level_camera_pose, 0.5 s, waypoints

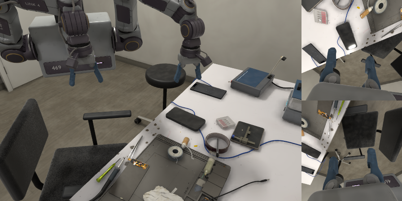R -207 350 623, 0 100 0, -97 0 -24, 72. L 133 402 730, 0 100 0, -97 0 -24, 72. Base. Camera 629, 0 57 82, 100 1 0
R448588406500600500403500476072 L533600432500600500403500476072 B500500500

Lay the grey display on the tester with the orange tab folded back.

L533600433500600500403500476072 B539480677
